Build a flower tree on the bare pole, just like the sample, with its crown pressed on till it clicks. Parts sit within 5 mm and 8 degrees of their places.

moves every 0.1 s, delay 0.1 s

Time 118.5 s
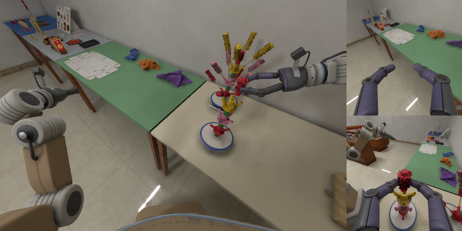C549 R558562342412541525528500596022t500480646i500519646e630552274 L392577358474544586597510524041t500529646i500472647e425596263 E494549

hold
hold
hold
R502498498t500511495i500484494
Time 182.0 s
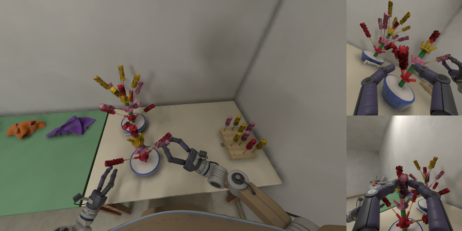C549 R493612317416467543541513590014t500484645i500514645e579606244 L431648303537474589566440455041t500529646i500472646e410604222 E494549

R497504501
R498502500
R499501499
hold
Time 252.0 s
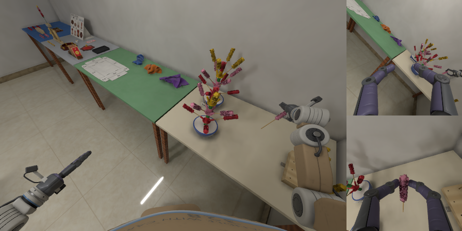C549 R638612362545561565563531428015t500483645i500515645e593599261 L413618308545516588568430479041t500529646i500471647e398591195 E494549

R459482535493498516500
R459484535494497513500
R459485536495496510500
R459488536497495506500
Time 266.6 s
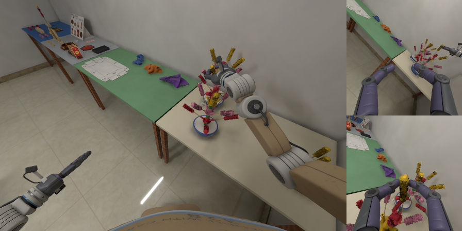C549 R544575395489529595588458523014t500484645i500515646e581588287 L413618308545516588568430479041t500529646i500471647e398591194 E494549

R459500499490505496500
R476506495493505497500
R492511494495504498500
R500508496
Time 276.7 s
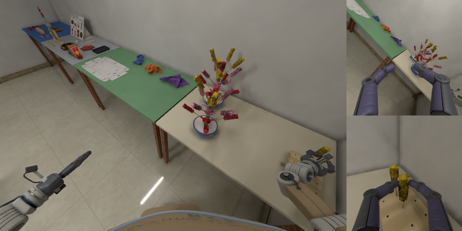C549 R677645314591524533534500406018t500481645i500516646e599599246 L413618308545516588568430479041t500529646i500471647e398591195 E494549

R486470510500499500500i500489497e509496492
R476472519500495501500
R468474527499490502500
R465474530499487503500
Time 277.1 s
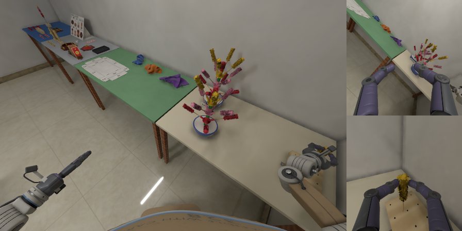C549 R671633319590525536537500407016t500483645i500515646e602598243 L413618308545516588568430479041t500529646i500471647e398591195 E494549

R466474530499486503500
R467472531499485503500e510493500
R468472531499485503500e512492502
R468472530499485503500e511493504
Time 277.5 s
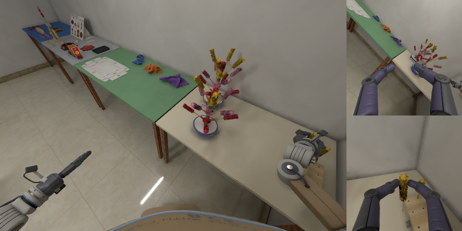C549 R657623333580530552555501416015t500483645i500514646e605597242 L413618308545516588568430479041t500529646i500471647e398591195 E494549

R468471530499485503500t500508497e511494506
R467471531499485504500e510493509
R468473530499486504500e509493511
R467473531499486504500
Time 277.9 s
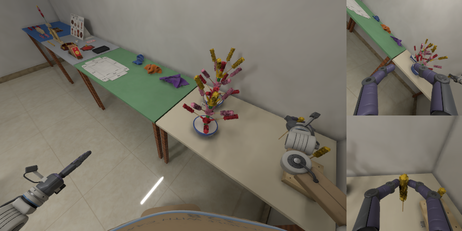C549 R642611347565535567571502430014t500483645i500514646e609594245 L413618308545516588568430479041t500529646i500471647e398591195 E494549

R466474531498486504500
R466474531497486504500
R465476531497487504500
R464477531497487504500e484503527
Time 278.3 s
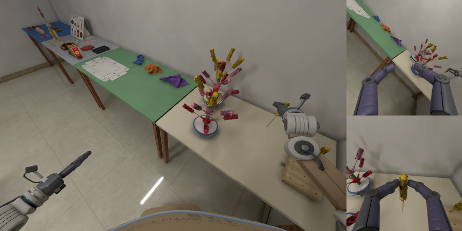C549 R628601361549540577583504445014t500483645i500514646e610592252 L413618308545516588568430479041t500529646i500471647e398591195 E494549

R464478532497487504500
R463479533496488504500
R463481532496488504500
R461481533495488504500
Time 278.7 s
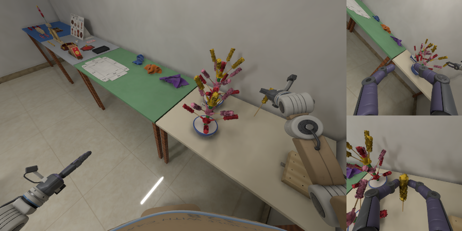C549 R612593375533546582591506460014t500483645i500514646e602594266 L413618308545516588568430479041t500529646i500471647e398591195 E494549

R461482532495489504500
R461482533495490504500
R462483532495490504500
R462483533495490504500
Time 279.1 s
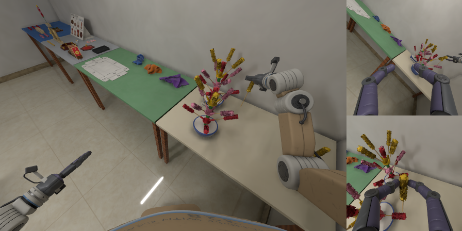C549 R596586389517554583596509474014t500483645i500514646e587589283 L413618308545516588568430479041t500529646i500471647e398591194 E494549

R463483532495490504500
R463483532494490504500
R463483531494490504500
R465486529495491503500e489458527
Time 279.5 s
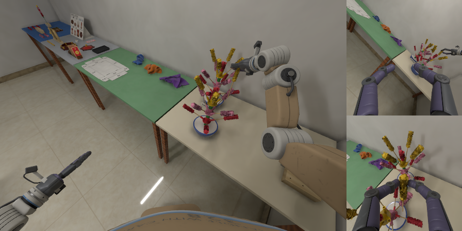C549 R579579404502561579598513488014t500483645i500514646e577576299 L413618308545516588568430479041t500529646i500471647e399591194 E494549

R469491523496493503500e492462521
R478499513497495503500
R486505504499496502500
R495505499
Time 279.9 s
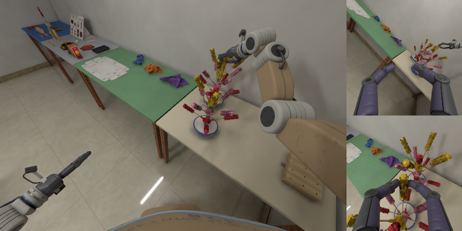C549 R566576414491566574599516498014t500483645i500514646e573561307 L413618307545516588568429479041t500529646i500471647e399591194 E494549

R500502498
hold
hold
R501499498
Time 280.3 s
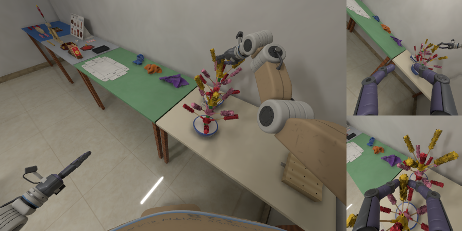C549 R564577414489566574599517499014t500483645i500514646e572562307 L413618308545516588568429479041t500529646i500471647e399591194 E494549

hold
R500499496
R499501492499500499500
R499502491
R499502494
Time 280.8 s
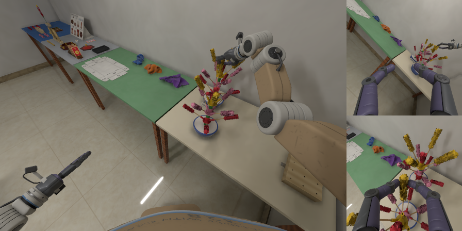C549 R564578413489567574599516499014t500483645i500514646e572563307 L413618308545516588568429479041t500529646i500471647e399591194 E494549

R500503495
R500504496
R500506495
R499507494
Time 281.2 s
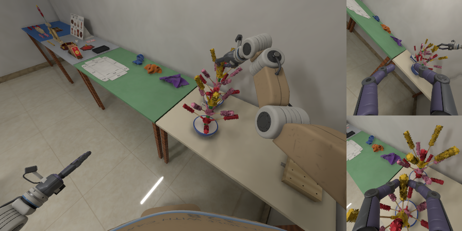C549 R563580411490567574599516499014t500483645i500514646e572566306 L413618308545516588568429479041t500529646i500471647e399591194 E494549

R499508493
R500508493
R500508494
R500507495
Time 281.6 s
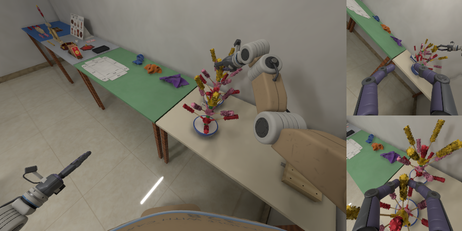C549 R562584409490567574599516499014t500483645i500514646e572570304 L413618308545516588568429479041t500529646i500471647e399591194 E494549

R499506495
R500503496
R500502497
hold
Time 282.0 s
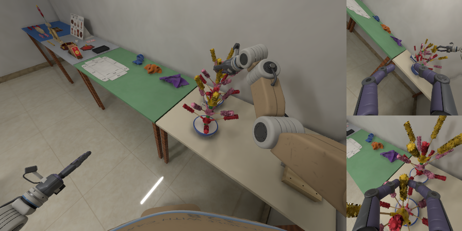C549 R562587408490567574599516499014t500483645i500514646e571572302 L413618308545516588568429479041t500529646i500471647e399591194 E494549

hold
Rt500506498i500492497
R501499498t500502499i500497499
Rt500499500i500501500
Rt500497500i500503500
Rt500495500i500505500
Rt500488500i500513500
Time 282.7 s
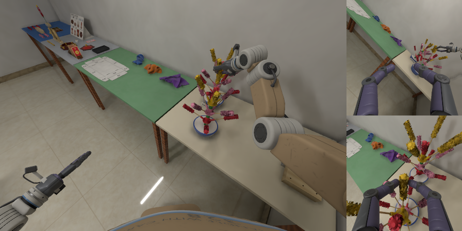C549 R562587407490567574599516499019t500481645i500517646e571573302 L413618308545516588568429479041t500529646i500471647e399591194 E494549

Rt500490501
Rt500494501i500508501
hold
hold
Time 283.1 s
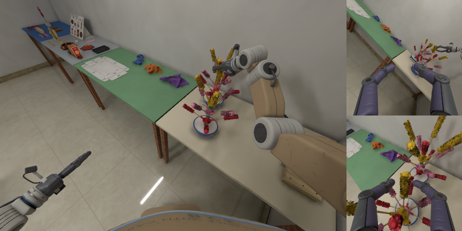C549 R562587407490567574599516499040t500471646i500528646e571573302 L413618308545516588568429479041t500529646i500471647e399591194 E494549

R501497498
R502490493
R505484486
R514485477501502499500
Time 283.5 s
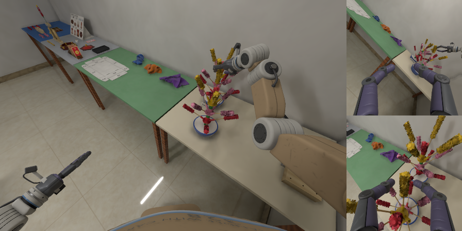C549 R562585406490567574599516499041t500471646i500528647e571573301 L413618308545516588568429479041t500529646i500471647e399591194 E494549

R525492470502505498500
R535503468503508497500
R541514468504509496500
R543519470504510496500
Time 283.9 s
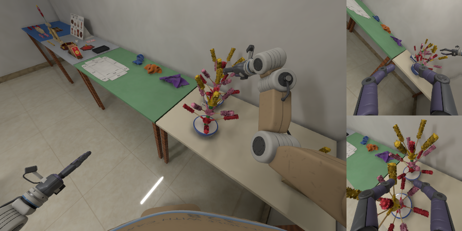C549 R574583394498564577599513492041t500471646i500528647e572581295 L413618308545516588568429479041t500529646i500471647e399591194 E494549

R543520470504510496500e529525467
R543520470504510496500
R544521470504510496500
R543520471504510496500
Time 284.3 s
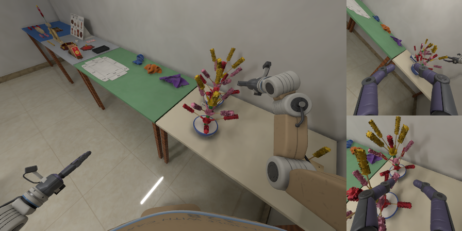C549 R592592382513559580597508478041t500471646i500528647e582593281 L413618308545516588568429479041t500529646i500471647e398591194 E494549

R542520471504510496500
R542520470504511496500
R542520470504511496500
R543520470504510496500e536492460
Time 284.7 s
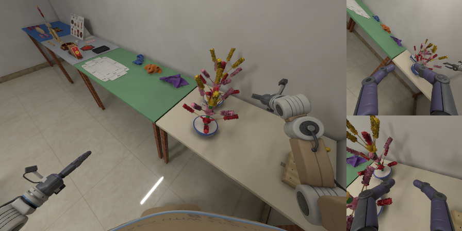C549 R610601369528553580593504464041t500471646i500528647e596597263 L413618308545516588568430479041t500529646i500471647e398591195 E494549

R542520471504510496500
R543520471504510495500
R543520471504510495500
R543520471504511495500
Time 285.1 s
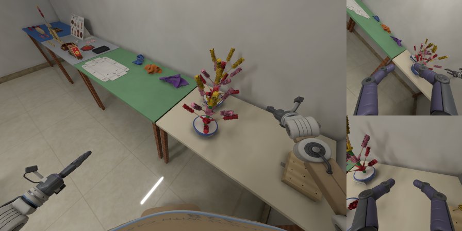C549 R628611357542547578587501451041t500471646i500528647e608594247 L413618308545516588568430479041t500529646i500471647e398591195 E494549

R542519471504511496500e504498478
R542521470504511496500e502498480
R542520471504511496500e499500484
R541520471504510496500e496502488
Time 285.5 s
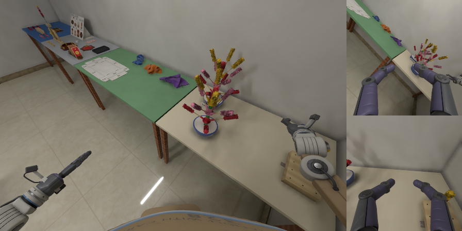C549 R647619345556539572579500439041t500471646i500528647e610593237 L413618308545516588568430479041t500529646i500471647e398591195 E494549

R541519471504510495500e496502491
R541520471504510495500e495502495
R541520472504511496500e495503499
R539519473504510497500
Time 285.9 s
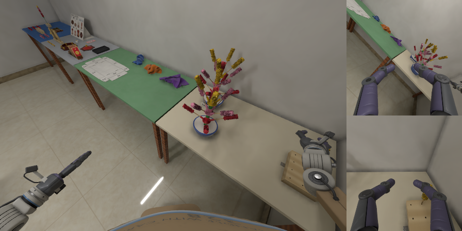C549 R665628333569531565569499428041t500471646i500528647e609594233 L413618308545516588568430479041t500529646i500471647e398591195 E494549

R536517476504509497500
R529513480503508497500
R522510484502506497500
R511505491
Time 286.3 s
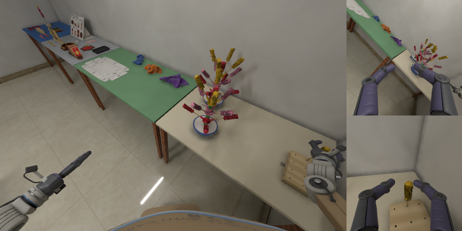C549 R679635323578525558560500420041t500471646i500528647e607595235 L413618308545516588568430479041t500529646i500471647e398591195 E494549

R504501496
R500498499500501500500
hold
hold
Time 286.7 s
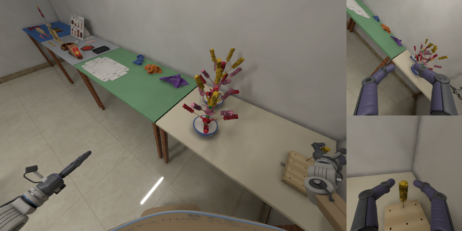C549 R681636322579524556558500419041t500471646i500528647e606596236 L413618308545516588568430479041t500529646i500471647e398591195 E494549

R503505502t500501500i500499500
R507512504t500505499i500493499
R509517505t500501500i500499500
R509518505t500504499i500494499
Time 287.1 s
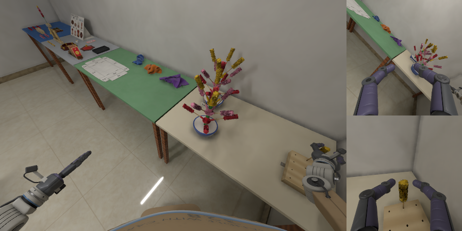C549 R683640323579524556558500419035t500473646i500525646e606596239 L413618308545516588568430479041t500529646i500471647e398591195 E494549

R508515505500500501500t500504500i500496500
R505511504
R503506501t500504500i500496500
Rt500504500i500496500
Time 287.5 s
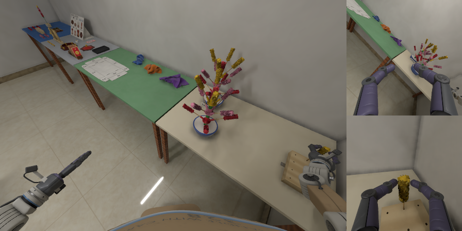C549 R686646325579524557558500419027t500477646i500521646e605596248 L413618308545516588568430479041t500529646i500471647e398591195 E494549

R500498499t500504500i500496500
Rt500504500i500496500
Rt500501500i500497499
R500497499t500504498i500492497
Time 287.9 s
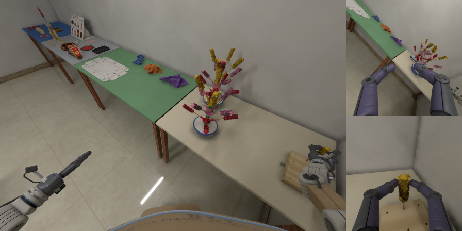C549 R687646325579524556558500419022t500481646i500519647e605596249 L413618308545516588568430479041t500529646i500471647e398591195 E494549

R500488499t500507497i500487495
R499478499
R493469501501499501500t500508497i500488496e511495475
R486465505502498502500e511494474
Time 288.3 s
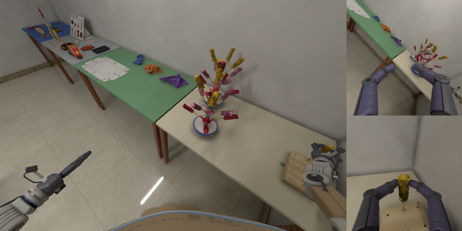C549 R686641325579525556558500419018t500481645i500516646e606596245 L413618308545516588568430479041t500529646i500471647e398591195 E494549

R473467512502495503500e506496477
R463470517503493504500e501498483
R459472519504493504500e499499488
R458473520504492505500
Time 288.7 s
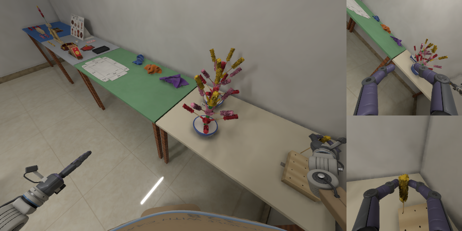C549 R674628331573527563564506423016t500482645i500515645e609594235 L413618308545516588568430479041t500529646i500471647e398591195 E494549

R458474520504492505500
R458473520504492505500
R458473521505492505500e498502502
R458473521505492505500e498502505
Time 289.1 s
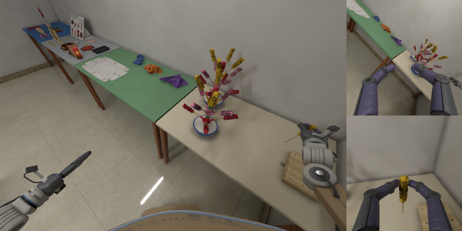C549 R656617341563528572571516431015t500483645i500515645e607595233 L413618308545516588568430479041t500529646i500471647e398591195 E494549

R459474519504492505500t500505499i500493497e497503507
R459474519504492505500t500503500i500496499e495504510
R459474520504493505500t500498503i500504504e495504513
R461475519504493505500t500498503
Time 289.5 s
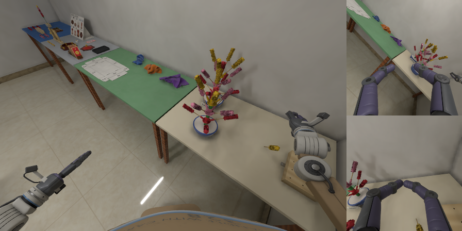C549 R638606350553528580577525441000t500490643i500505642e606596236 L413618308545516588568430479041t500529646i500471647e398591195 E494549

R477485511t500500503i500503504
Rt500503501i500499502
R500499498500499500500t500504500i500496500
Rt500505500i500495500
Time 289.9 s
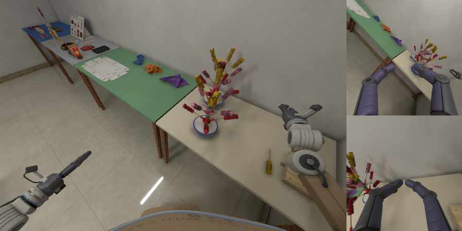C549 R630601354548527583578529445002t500490646i500509647e604597240 L413618308545516588568429479041t500529646i500471647e398591195 E494549

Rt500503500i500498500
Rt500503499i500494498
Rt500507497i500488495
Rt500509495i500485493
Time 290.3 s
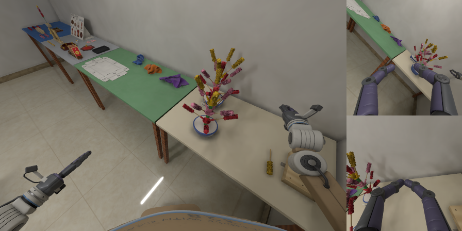C549 R630601354548528583579529446000t500493646i500506647e605597240 L413618308545516588568430479041t500529646i500471647e398591195 E494549

Rt500504499i500495498
R500505494499500500500t500500499i500499498
R500515487496499500500t500490500i500510500
R500527479493498500500t500481500i500520500
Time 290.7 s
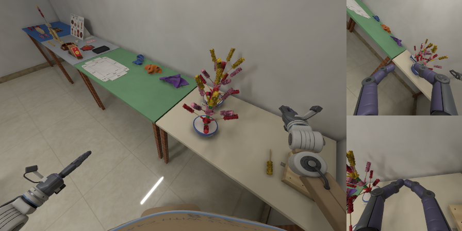C549 R630603352548529583579528445000t500492646i500506646e605597239 L413618308545516588568430479041t500529646i500471647e398591195 E494549

R501536473492497500500t500480500i500522501
R501541470491497500500e506492472
R500543469490496499500i500508500
R500544469489496499500
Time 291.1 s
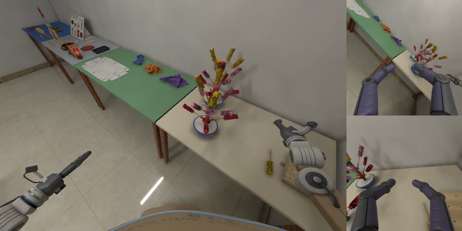C549 R630619342544539581581521446039t500472646i500527647e606595229 L413618308545516588568430479041t500529646i500471647e398591195 E494549

R501544468489497500500
R501544468489497500500
R500543469490496500500e503493485
R500545469490496500500e503493488
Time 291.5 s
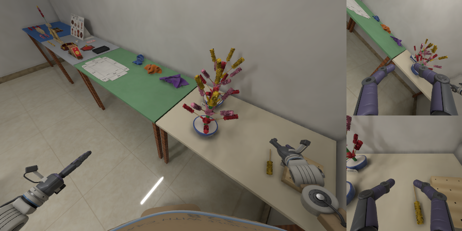C549 R630639328540551576584512447041t500471646i500528647e606592220 L413618308545516588568430479041t500529646i500471647e398591195 E494549

R500543470490497500500e501496491
R501541471490497500500
R501541471490497500500
R500535475491497500500
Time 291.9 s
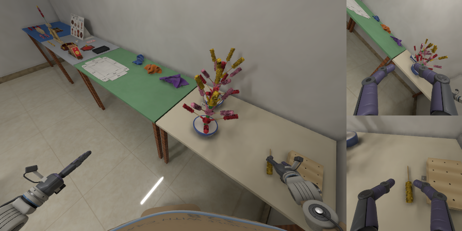C549 R630658315537561570587505451041t500471646i500528647e607590215 L413618308545516588568430479041t500529646i500471647e398591195 E494549

R500527480493498500500
R500517487495499500500
hold
R500500499
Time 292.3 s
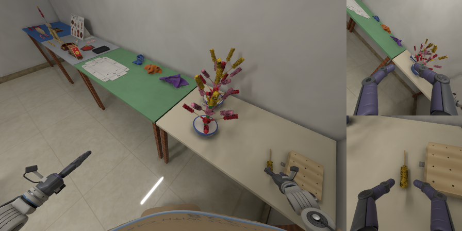C549 R630668308535567565588500453041t500471646i500528647e605591214 L413618308545516588568430479041t500529646i500471647e398591195 E494549

R500499500
Rt500501500i500499500
R501504502t500502500i500496499
R502512505t500505499i500491498
R503519507t500501500i500497499
R504522508500499499500t500505499i500493499
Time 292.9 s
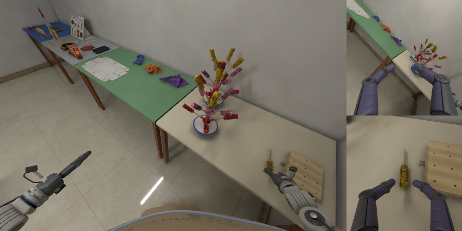C549 R630671309535567565588500453035t500473646i500525646e605592216 L413618308545516588568430479041t500529646i500471647e398591195 E494549

R504522507t500503501i500498501
R503518506i500498501
R502511504t500503501i500498501
Rt500505500i500496500
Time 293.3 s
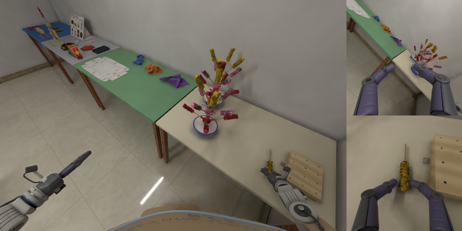C549 R632680312535567566588499453027t500477646i500521646e602596224 L413618308545516588568430479041t500529646i500471647e398591195 E494549

R500500499t500505500i500496500
Rt500501500i500499500e503498501
Rt500503498i500495498
Rt500506497i500490496
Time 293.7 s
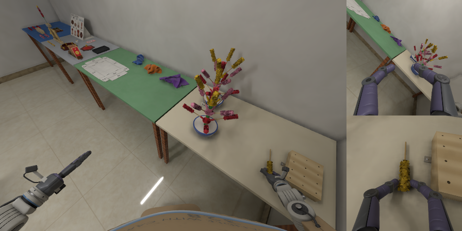C549 R632682313535567566588499453023t500480647i500519647e602597225 L413618308545516588568430479041t500529646i500471647e398591195 E494549

R500493500t500509497i500487495
R500483500
R499473501501499499500
R498468504502496496500
